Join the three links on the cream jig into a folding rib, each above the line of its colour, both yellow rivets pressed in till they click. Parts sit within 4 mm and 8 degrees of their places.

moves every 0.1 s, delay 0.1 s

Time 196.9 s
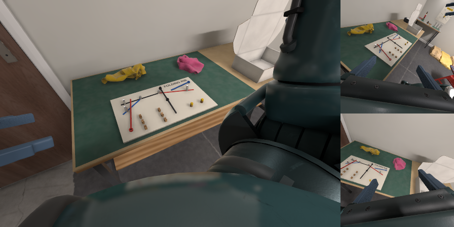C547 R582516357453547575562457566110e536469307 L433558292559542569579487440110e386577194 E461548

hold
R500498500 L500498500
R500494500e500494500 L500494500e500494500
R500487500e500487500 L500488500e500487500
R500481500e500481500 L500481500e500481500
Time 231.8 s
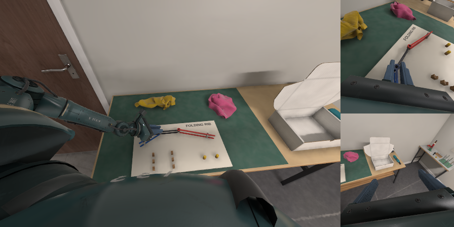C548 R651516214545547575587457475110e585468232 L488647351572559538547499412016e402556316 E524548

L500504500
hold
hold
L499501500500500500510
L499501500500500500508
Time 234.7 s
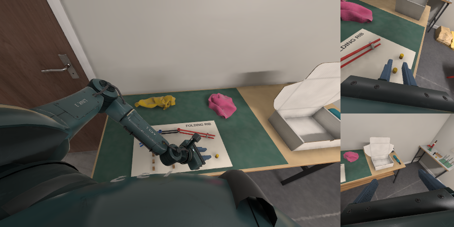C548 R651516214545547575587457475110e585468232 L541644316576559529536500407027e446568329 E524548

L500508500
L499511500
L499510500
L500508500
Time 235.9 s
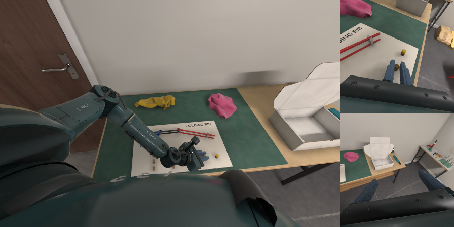C548 R651516214545547575587457475110e585468232 L541650316576559528536499407013e446572327 E524548

hold
hold
L500489500e501490505
L498478502e498482509
L488474509500496500500
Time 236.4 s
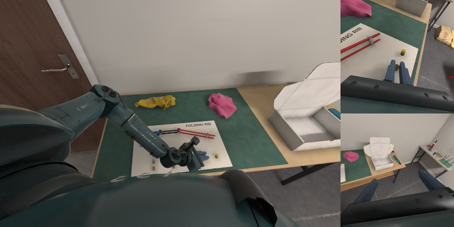C548 R651516214545547575587457475110e585469232 L541647316576559529536499407012e446568328 E524548

L474478517500493500500
L463486524500490500500
L457495528500488500500
L453500530500487500500
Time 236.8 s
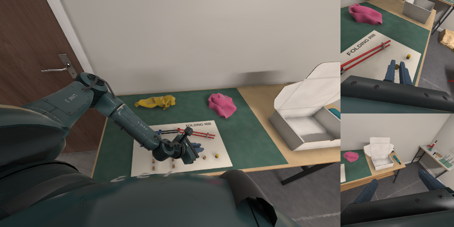C548 R651516214545547575587457475110e585468232 L530639324572559537546499411012e433562329 E524548

L453500531500487500500e463492491
L453500531501487500500e466491490
L453500530501487500500e468491489
L453500530500486500500e469492487
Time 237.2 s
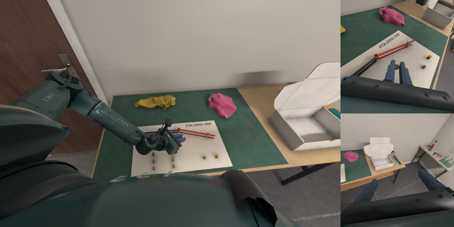C548 R651516214545547575587457475110e585468232 L510639337564559550562500421012e417559325 E524548

L454499530500487500500e471490487
L458500527500488500500
L465501522500490500500
L478505514500494500500
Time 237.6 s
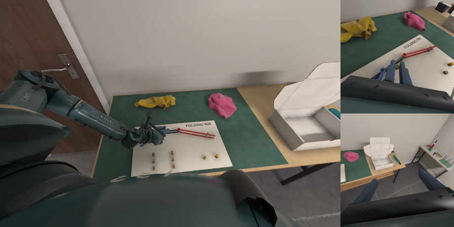C548 R651516214545547575587457475110e585468232 L493639347555559560574499433012e409556320 E524548

L490510507500497500500
L497509502
hold
hold
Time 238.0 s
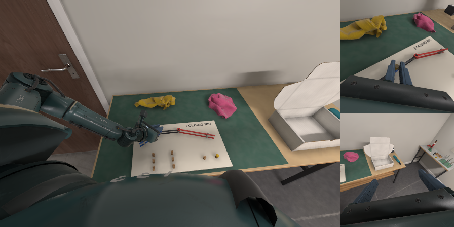C548 R651516214545547575587457475110e585468232 L487642351551559563578499437012e406556319 E524548

hold
L500504500
L500507500
L500509500
L500508500
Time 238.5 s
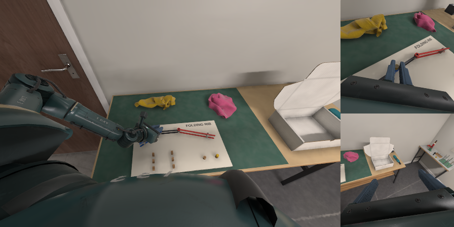C548 R651516214545547575587457475110e585468232 L487644351551559563578499437012e407557319 E524548

L500505500
L500502500
L500501500500500501500
hold
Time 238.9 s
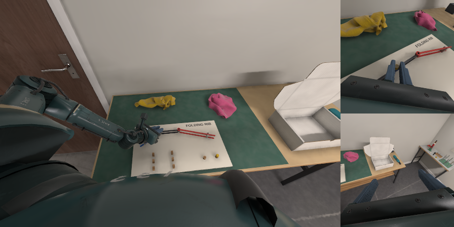C548 R651516214545547575587457475110e585468232 L487646351551559563578499437012e408559319 E524548

hold
L500501500500500500510
L500501500500500500507
hold
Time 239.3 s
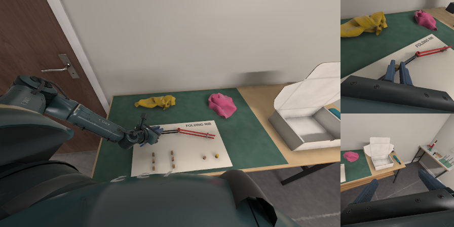C548 R651516214545547575587457475110e585468232 L487646351551559563578500437018e408559319 E524548

hold
L500499500
L500496500
L500493500
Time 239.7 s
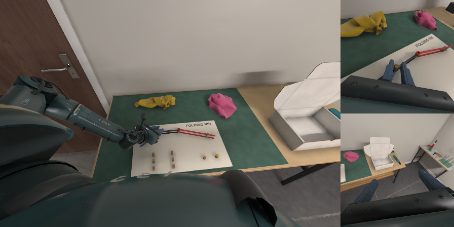C548 R651516214545547575587457475110e585468232 L487645351551559563578500437019e408558319 E524548

L500493500
L500494500
hold
hold
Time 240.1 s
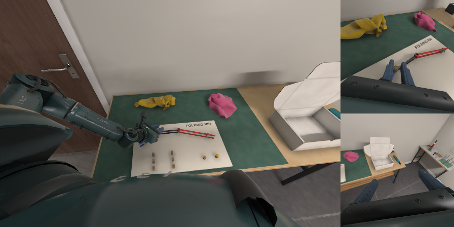C548 R651516214545547575587457475110e585468232 L487643351551559563578500437019e407557319 E524548

L500500500
L500500500500500500481
hold
hold
hold
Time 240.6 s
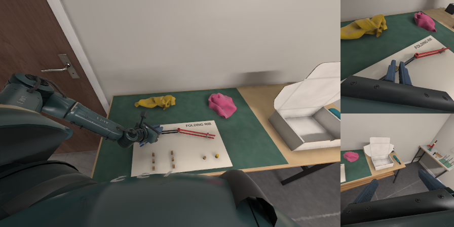C548 R651516214545547575587457475110e585468232 L487643351551559563578500437006e407557319 E524548

hold
hold
L500502500
L500506499
L499508499
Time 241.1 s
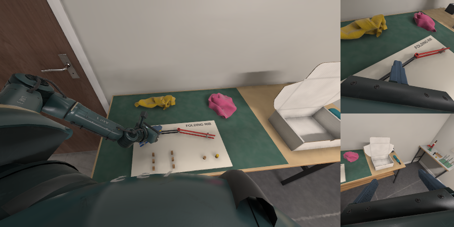C548 R651516214545547575587457475110e585468232 L487643351551559563578500437000e407557319 E524548

L498509499
L497512498
L497516497
L496517497
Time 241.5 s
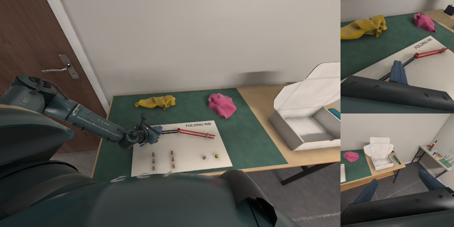C548 R651516214545547575587457475110e585468233 L488644352552557564578500437000e407559319 E524548

hold
hold
L495516496
hold
L495511496
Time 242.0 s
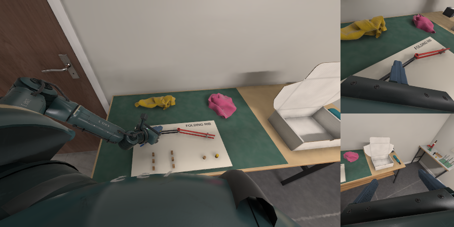C548 R651516214545547576587457475110e585469233 L488644352552555565578501437000e408560319 E524548

L496501498e500492503
L504493497496501503526
L519486493498504501500
L534486485500507500500
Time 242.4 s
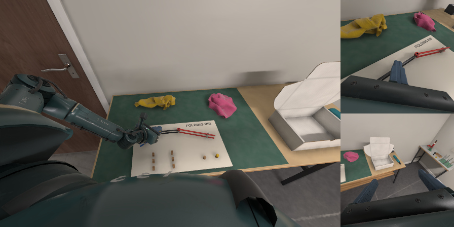C548 R651516214545547575587457475110e585468232 L488643350551558563578500437000e408557319 E524548

L545492478500510500500
L552498475500512501500e535508516
L554500475500512500500e540508516
L553500474500511500500
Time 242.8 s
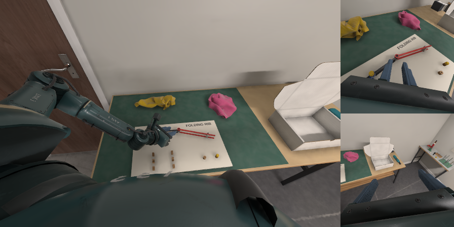C548 R651516214545547575587457475110e585468232 L505639342559559555568500427026e417559324 E524548

L553500474499511500500
L553500474500512500500
L553500475500512500500
L553500474500512500500e546505505
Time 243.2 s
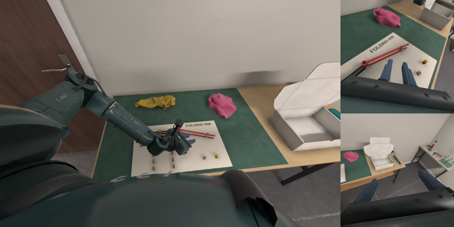C548 R651516214545547575587457475110e585468232 L528640332567559545555500417026e434563329 E524548

L553500474500511500500e547503503
L548501476500510500500e542504499
L539502481499509500500e534503497
L525507487499506500500e523505496
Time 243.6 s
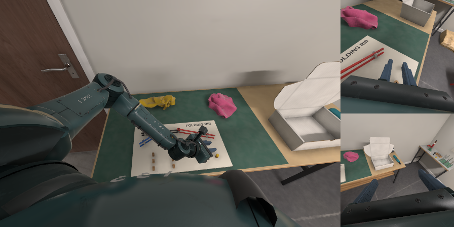C548 R651516214545548575587457475110e585468232 L549640321574559533541500409026e453564330 E524548

L511513494500503500500e511509495
L503513498
hold
L500501500
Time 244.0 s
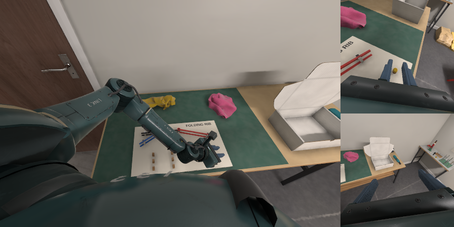C548 R651516214545547575587457475110e585468232 L556644318575559529536500407026e460568328 E524548

hold
hold
L499506500
L499511500
L500512500
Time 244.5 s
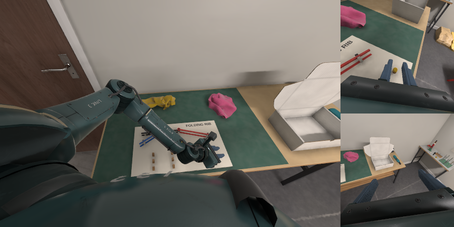C548 R651516214545547575587457475110e585468232 L556645318576559529536500407026e460568328 E524548

L500509500
L500507500
L500507500
hold
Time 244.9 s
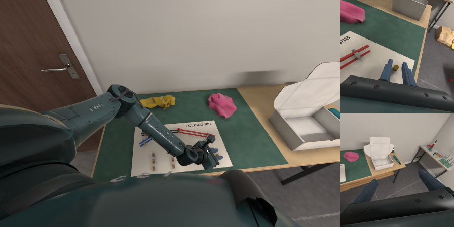C548 R651516214545547575587457475110e585468232 L556649318576559529536500407026e460571326 E524548

hold
hold
L500500501500500500474
hold
hold
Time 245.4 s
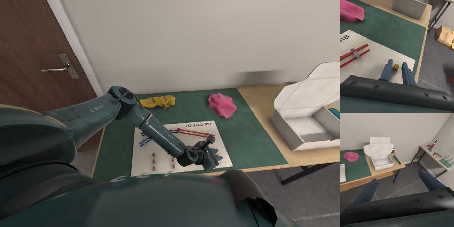C548 R651516214545547575587457475110e585468232 L556650318576559529536500407025e460572326 E524548

hold
hold
hold
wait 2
L500488500
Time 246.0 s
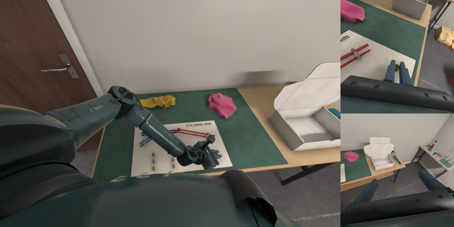C548 R651516214545547575587457475110e585468232 L556650318576559529536500407012e460572326 E524548

L498477501
L487473511500496500500
L473479522500491500500
L462487531500487499500
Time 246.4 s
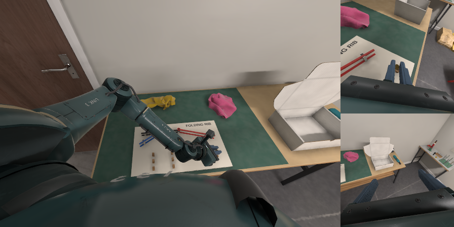C548 R651516214545547575587457475110e585468232 L552642321574559532539500408012e457567329 E524548

L457495535500485499500
L455500537500484500500e466495500
L455500537500484500500e469491500
L455500537500484500500e469493498
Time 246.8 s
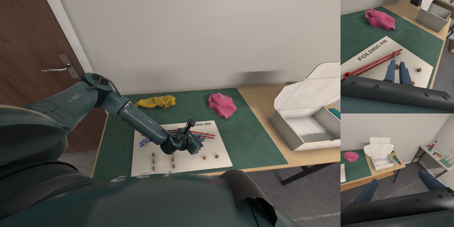C548 R651516214545547575587457475110e585468232 L535640336566559547558500419012e443564330 E524548

L455500537500485500500
L458500534500486501500
L464501529500488501500
L477506519500492500500
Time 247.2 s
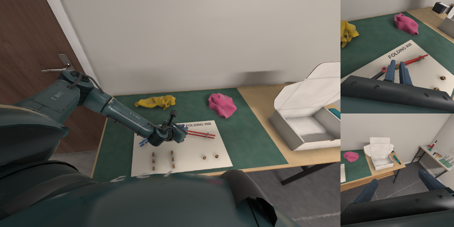C548 R651516214545547575587457475110e585468232 L517639350554559560574500433012e430561329 E524548

L488510509500496500500
L497508502
L500503501
hold
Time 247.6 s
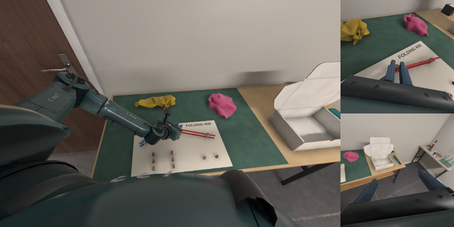C548 R651516214545547575587457475110e585468232 L512642354551559563578500437012e427561327 E524548

hold
L500504499
L500508499
L501510499
L500508500
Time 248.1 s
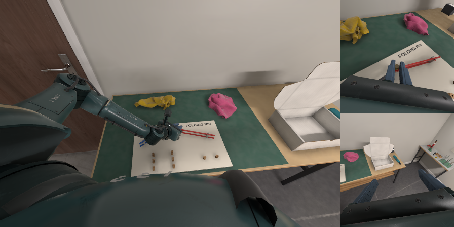C548 R651516214545547575587457475110e585468232 L512644354551559563578500437012e427563327 E524548

L500505500
hold
hold
L500502500500500500510
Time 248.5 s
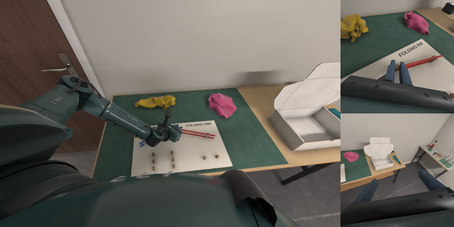C548 R651516214545547575587457475110e585468232 L512646354551559563578500437012e428564327 E524548

L500502500500500500507
hold
L500499500
L500497500
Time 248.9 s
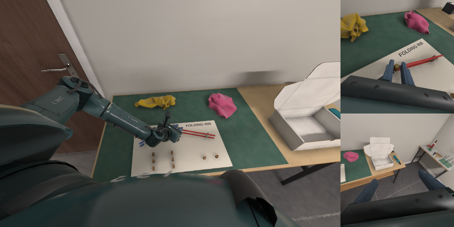C548 R651516214545547575587457475110e585468232 L512646354551559563578500437019e428564327 E524548

L500494500
L500493500
L500493499
L499495500
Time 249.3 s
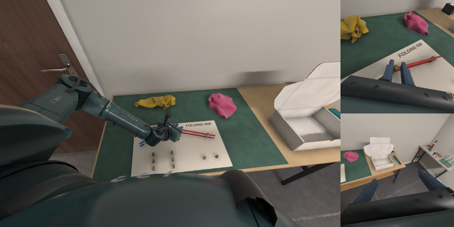C548 R651516214545547575587457475110e585468232 L512644354551559563578500437019e427563327 E524548

hold
L500499500
L501500500500500500481
hold
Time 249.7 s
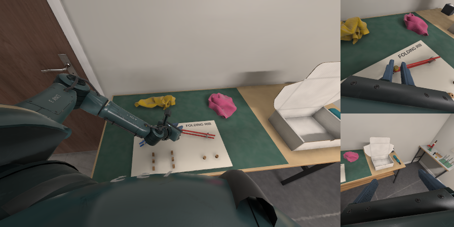C548 R651516214545547575587457475110e585468232 L512643354551559563578500437019e427562327 E524548

L500500500
hold
hold
L500504500
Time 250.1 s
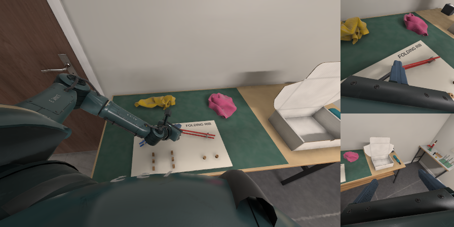C548 R651516214545547575587457475110e585468232 L512643354551559563578500437000e427562327 E524548

L499508499
L499509498
L498511498e504505499
L497515498e505504500
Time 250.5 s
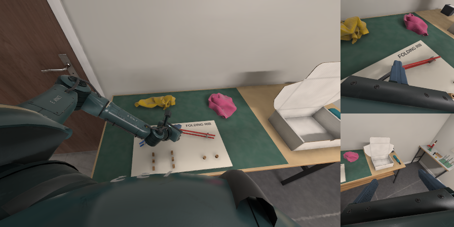C548 R651516214545547575587457475110e585468232 L512644354551558563578500437000e427564327 E524548

L496517497
L495517497
L495517496
hold
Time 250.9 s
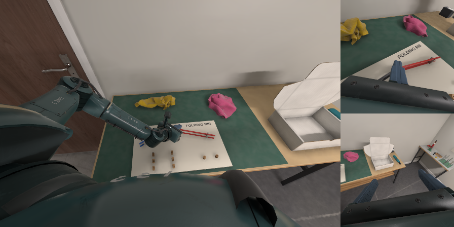C548 R651516215545547576587457475110e585469233 L513644354552556565578500437000e428564327 E524548

hold
L496509498
L496500499496500503540
L495488498497500502540
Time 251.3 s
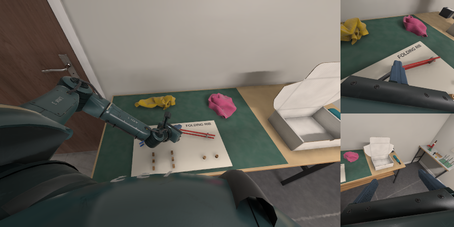C548 R651516214545547575587457475110e585469233 L512644354552556564578500437000e428564327 E524548

L493476496498500501540
L483469490499500501540
L474469485500500501540
L469469483500500500540
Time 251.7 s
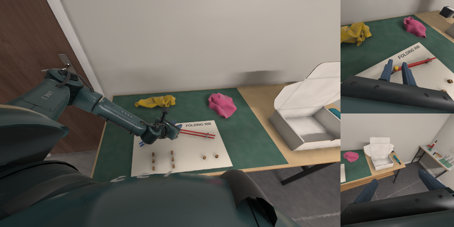C548 R651516214545547575587457475110e585468232 L508636351551559563578500437030e422558327 E524548

L469469483
L471472483
L475476485e466488478
L483488490e478496483
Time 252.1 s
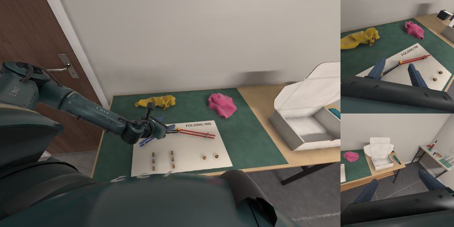C548 R651516214545547575587457475110e585468232 L496623344551559563578500437066e406549320 E524548

L490501495
L496505498
hold
L500501500
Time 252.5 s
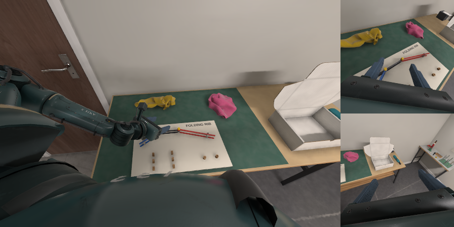C548 R651516214545547575587457475110e585468232 L491621341551559563578500437070e399549315 E524548

hold
hold
hold
hold
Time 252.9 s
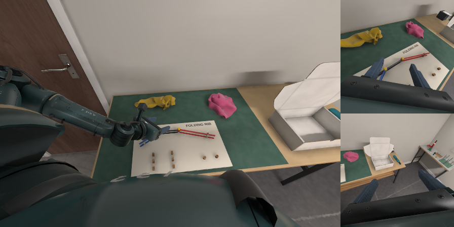C548 R651516214545547575587457475110e585468232 L491621341551559563578500437070e399549315 E524548

hold
hold
hold
hold
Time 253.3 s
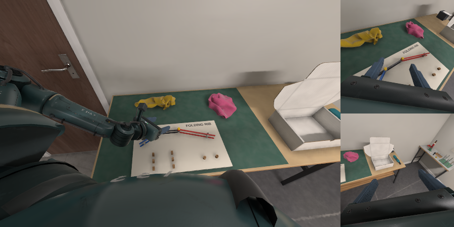C548 R651516214545547575587457475110e585468232 L491621341551559563578500437070e399549315 E524548

done
